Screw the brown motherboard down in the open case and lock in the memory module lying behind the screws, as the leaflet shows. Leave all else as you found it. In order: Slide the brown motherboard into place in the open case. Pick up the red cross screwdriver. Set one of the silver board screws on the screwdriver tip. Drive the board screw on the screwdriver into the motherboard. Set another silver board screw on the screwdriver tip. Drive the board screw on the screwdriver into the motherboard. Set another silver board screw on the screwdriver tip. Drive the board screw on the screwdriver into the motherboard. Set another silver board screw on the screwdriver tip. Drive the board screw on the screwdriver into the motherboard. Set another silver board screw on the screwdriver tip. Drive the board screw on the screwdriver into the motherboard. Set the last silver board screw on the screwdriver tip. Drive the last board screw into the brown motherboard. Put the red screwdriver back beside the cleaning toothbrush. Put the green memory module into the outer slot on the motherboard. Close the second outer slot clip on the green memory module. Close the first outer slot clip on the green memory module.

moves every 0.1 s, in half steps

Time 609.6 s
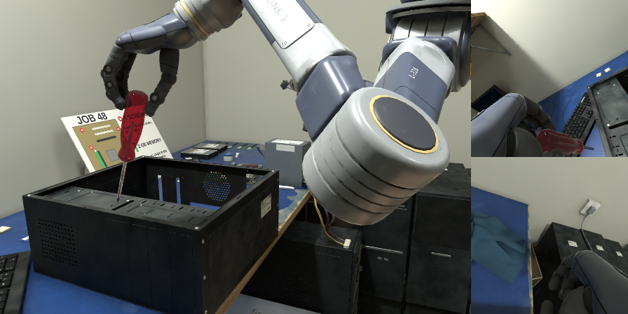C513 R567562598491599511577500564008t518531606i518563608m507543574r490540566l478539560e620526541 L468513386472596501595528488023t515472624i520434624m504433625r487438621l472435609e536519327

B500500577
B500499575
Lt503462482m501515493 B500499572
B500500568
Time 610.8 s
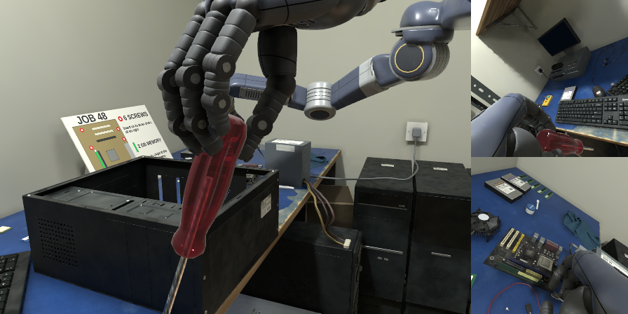C513 R490562553487599506538500592008t518531606i518563608m507543574r490540566l478539560e564526527 L501513319475596488590528534023t515472624i520434624m504433625r487438621l472435609e588519298

hold
hold
hold
hold
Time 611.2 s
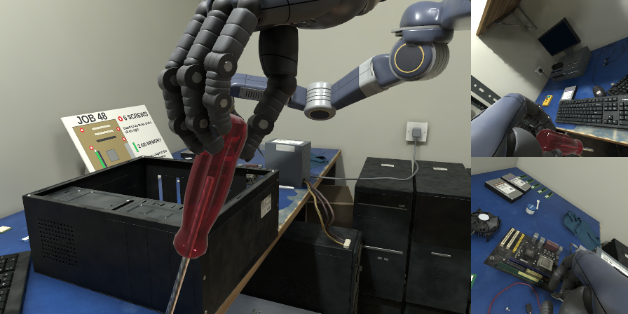C513 R491562553487599506538500592008t518531606i518563608m507543574r490540566l478539560e564526527 L501513319475596488590528534023t514471624i519433624m504433625r487438621l472435609e588519298

R499518502
R497538505
R496556507
R494566508
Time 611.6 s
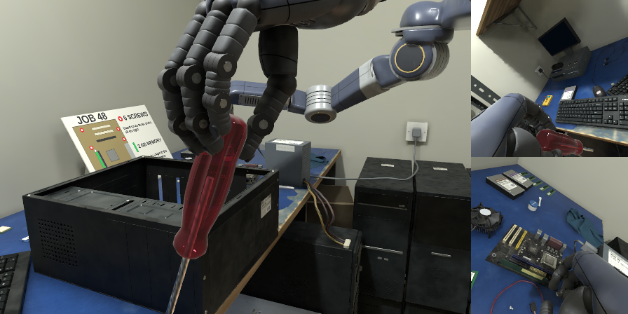C513 R490569554487599505538500592008t518531606i518563608m507543574r490540566l478539560e564529526 L501513319475596488590528534023t514471624i519433624m504433625r487438621l472435609e588519298

R494570508500498500500
R494568508
R495560506
R495548504e490504488
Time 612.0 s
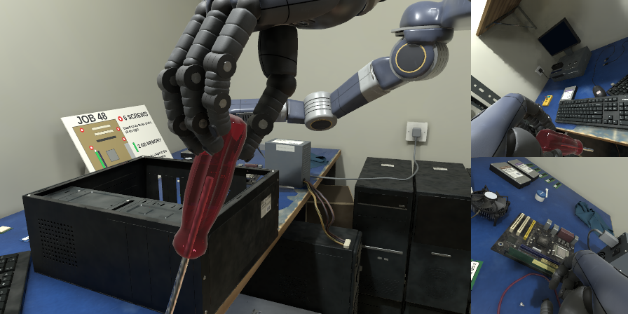C513 R488584555488599505537500593008t518531606i518563608m507543574r490540566l478539560e563533522 L501513319475596488590528534023t514471624i519433624m504433625r487438621l472435609e588519298

R497536505
R500524504
R502512501
hold
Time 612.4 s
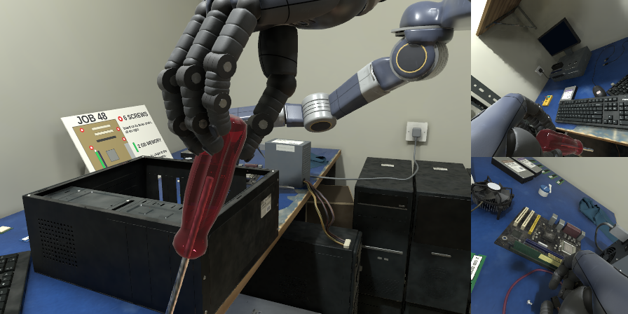C513 R487590556487599505537500593008t518531606i518563608m507543574r490540566l478539560e562533520 L501513319475596488590528534023t514471624i519433624m504433625r487438621l472435609e588519298

hold
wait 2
R499518502500502500500
R495538502500504500500
R495546502500504500500
